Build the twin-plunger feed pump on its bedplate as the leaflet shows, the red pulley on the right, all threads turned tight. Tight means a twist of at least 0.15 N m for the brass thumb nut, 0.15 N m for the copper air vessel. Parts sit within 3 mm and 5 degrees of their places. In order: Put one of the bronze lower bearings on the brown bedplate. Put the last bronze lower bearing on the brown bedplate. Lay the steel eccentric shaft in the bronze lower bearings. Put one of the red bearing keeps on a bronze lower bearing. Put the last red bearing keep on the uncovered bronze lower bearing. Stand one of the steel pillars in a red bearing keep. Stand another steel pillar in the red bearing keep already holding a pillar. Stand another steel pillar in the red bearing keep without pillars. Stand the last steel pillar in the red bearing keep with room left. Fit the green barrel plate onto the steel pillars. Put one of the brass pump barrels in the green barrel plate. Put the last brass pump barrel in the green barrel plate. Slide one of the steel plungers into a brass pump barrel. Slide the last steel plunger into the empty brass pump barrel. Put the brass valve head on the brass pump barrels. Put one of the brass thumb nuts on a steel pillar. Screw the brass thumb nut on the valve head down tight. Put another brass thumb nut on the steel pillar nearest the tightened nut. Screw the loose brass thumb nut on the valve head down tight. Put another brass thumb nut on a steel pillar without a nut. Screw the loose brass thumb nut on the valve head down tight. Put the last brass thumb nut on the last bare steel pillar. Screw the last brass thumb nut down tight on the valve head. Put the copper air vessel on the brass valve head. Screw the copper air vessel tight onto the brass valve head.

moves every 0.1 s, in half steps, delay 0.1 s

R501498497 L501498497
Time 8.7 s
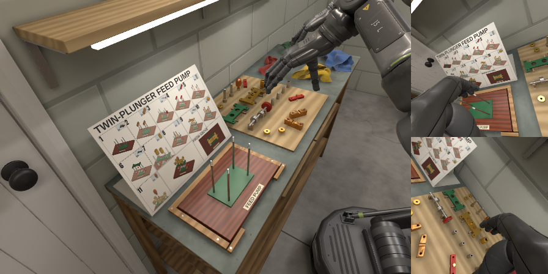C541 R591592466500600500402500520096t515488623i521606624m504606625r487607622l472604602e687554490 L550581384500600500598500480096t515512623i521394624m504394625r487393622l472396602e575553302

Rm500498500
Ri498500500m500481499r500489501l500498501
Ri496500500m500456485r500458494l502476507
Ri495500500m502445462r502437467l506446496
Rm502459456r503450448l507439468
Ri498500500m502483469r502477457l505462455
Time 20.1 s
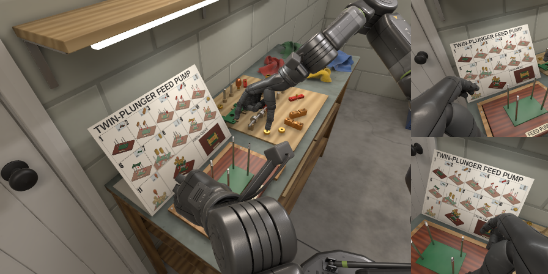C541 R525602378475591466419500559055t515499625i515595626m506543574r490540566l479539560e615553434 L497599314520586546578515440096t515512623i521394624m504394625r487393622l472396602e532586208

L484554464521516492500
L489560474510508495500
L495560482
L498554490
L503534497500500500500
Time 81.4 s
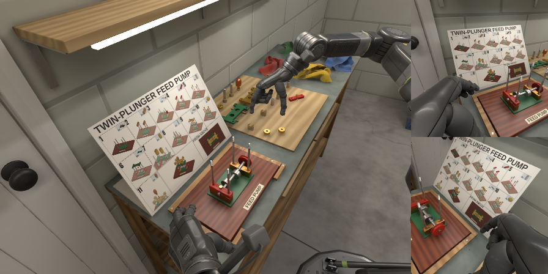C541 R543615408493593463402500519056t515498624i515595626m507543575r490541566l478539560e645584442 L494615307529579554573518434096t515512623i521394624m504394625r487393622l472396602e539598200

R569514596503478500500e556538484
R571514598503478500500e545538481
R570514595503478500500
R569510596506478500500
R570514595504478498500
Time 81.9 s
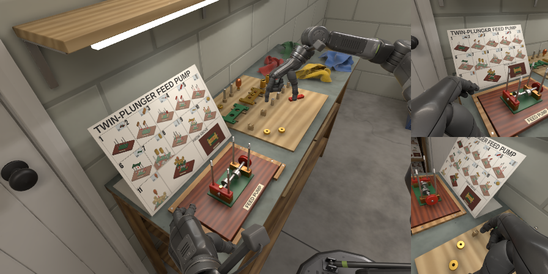C541 R561619434500594465400499499056t515498624i515595626m507543575r490541566l478539560e660594438 L494615307529579554573518434096t515512623i521394624m504394625r487393622l472396602e539598200

R569514596504478498500
R569514596503478500500
R569514596503478500500
R570512595504478501500
R568518592506478500500
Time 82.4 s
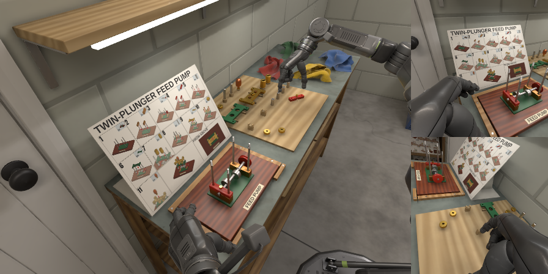C541 R578623457506594467402499481056t515498624i515595626m507543575r490541566l478539560e660594438 L494615307529579554573518434096t515512623i521394624m504394625r487393622l472396602e539598200

R565526589506478500500
R554536574504480498500
R541548556
R525554534501494499500
R513554518
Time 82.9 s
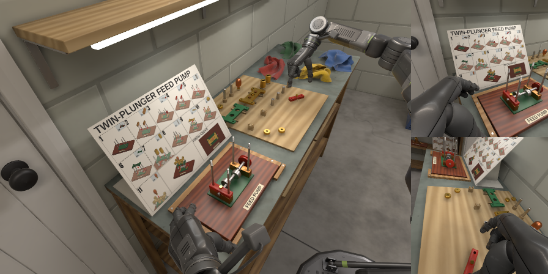C541 R591630475510595470405499468056t515498624i515595626m507543575r490541566l478539560e655590440 L494615307529579554573518434096t515512623i521394624m504394625r487393622l472396602e539598200

R506540505
R503520500
hold
hold
hold
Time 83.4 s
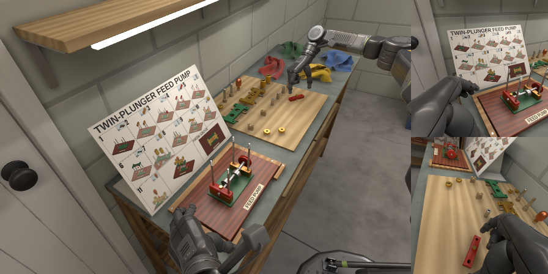C541 R593639478510595471406500467056t515498624i515595626m507543575r490541566l478539560e653590440 L494615307529579554573518434096t515512623i521394624m504394625r487393622l472396602e539598200

hold
hold
R498496496
R497496494
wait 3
R494510492
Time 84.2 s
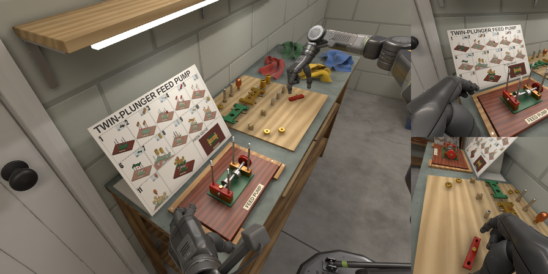C541 R592639477510595471406500467056t515498624i515595626m507543575r490541566l478539560e653590440 L494615307529579554573518434096t515512623i521394624m504394625r487393622l472396602e539598200

R488522489503498500500
R488530489
R494528492
R498526496
R501524499
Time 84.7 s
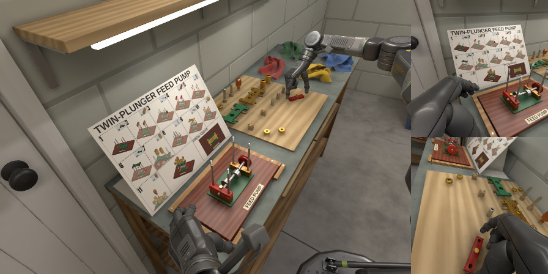C541 R590645476511595472406500466056t515498624i515595626m507543575r490541566l478539560e653590440 L494615307529579554573518434096t515512623i521394624m504394625r487393622l472396602e539598200

R501514499
hold
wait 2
Rt500506500i500496500
hold
R501498499t500506500i500496500
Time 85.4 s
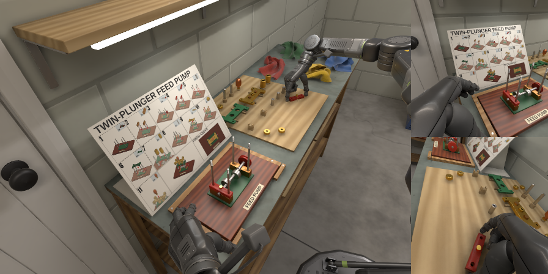C541 R590647476510595472406500466052t515501624i515593626m507543575r490541566l478539560e652590440 L494615307529579554573518434096t515512623i521394624m504394625r487393622l472396602e539598200

Rt500506500i500496500
Rt500506500i500496500
Ri500496500
Rt500501500i500501500
Rt500507500i500495500m500500499l501500499
Rt500513500i500488500m500500497r500500497l501500497
Rt501517500i501483500
R500488497t500517499m500500497r500500497
R500470497t500518499i501483500m500500497r500500497l501501497
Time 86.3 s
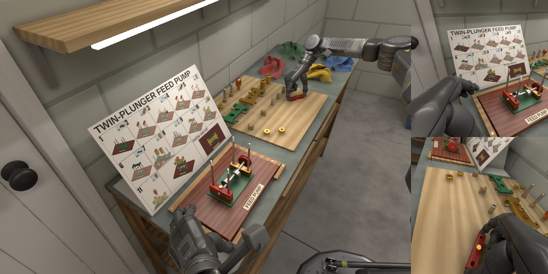C541 R591647476510595472406500466043t515508624i515588625m507544572r490541563l479539557e652590440 L494615307529579554573518434096t515512623i521394624m504394625r487393622l472396602e539598200

R497444494m500500497
R494422489i501483499m500500497r500500497
R482418470500506500500t502517499m500500497r500501497l500500498
R464432442500516500500
R446448417500524500500m500500497r500501497l500501498
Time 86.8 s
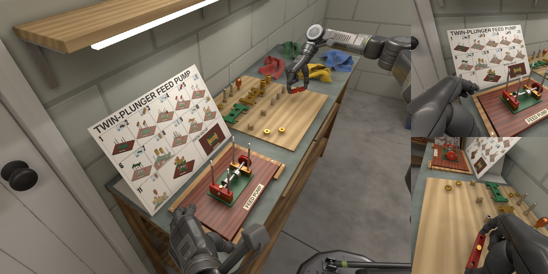C541 R588634472510595472405500469042t515508625i515588626m507544567r490541559l479540553e657591439 L494615307529579554573518434096t515512623i521394624m504394625r487393622l472396602e539598200

R437460406499526501500e536518484
R434466401499526501500e524518489
R432468399499526501500m500501498r500501499l500501499
R434470401499526501500
R434468401499526501500
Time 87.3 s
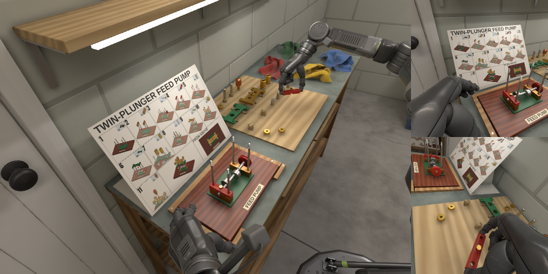C541 R573625450504595470401500489043t515508625i515588626m507544564r490542556l478541551e663594437 L494615307529579554573518434096t515512623i521394624m504394625r487393622l472396602e539598200

R435470399500526500500
R434468401500526500500
R432468399499526501500
R434470401499526501500
R434470401499526501500
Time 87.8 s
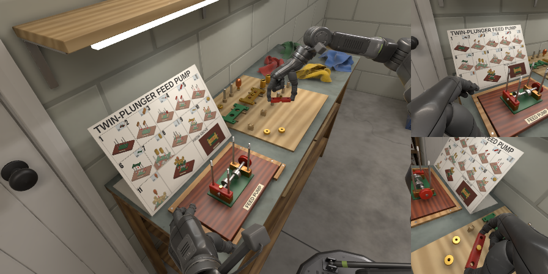C541 R558619429498595470400501509043t515508625i515588626m507545563r490542556l478542551e659591438 L494615307529579554573518434096t515512623i521394624m504394625r487393622l472396602e539598200

R435470399500526500500
R435468402500526500500
R435468399499526501500e403452514 Le500502500
R434468401499526501500
R435468402499526501500
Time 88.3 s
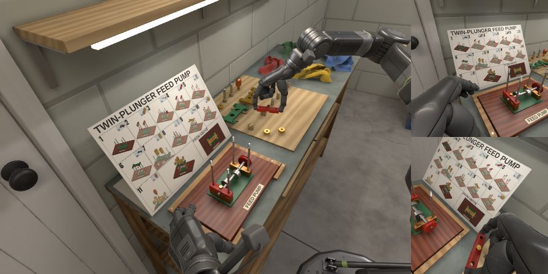C541 R541612406492595471404500529043t515508625i515588626m507545563r490542556l478542551e640583443 L494615307529579554573518434096t515512623i521394624m504394625r487393622l472396602e539598200

R435470402500526500500
R435470399500526500500e369432471
R436470401500526500500e369432459
R437472404499528501500e373436446
R447488419499524501500e395456449
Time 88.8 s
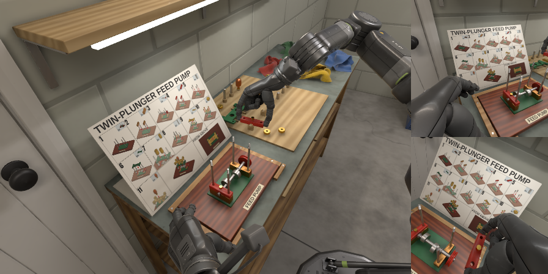C541 R523605380485596474414500551043t515508625i515588626m507545563r490542556l478542551e605564435 L494615307529579554573518434096t515512623i521394624m504394625r487393622l472396602e539599200

R465510443499514501500e429476462
R485522472500506500500e461498480
R497514492e486504495
Re494504497
hold
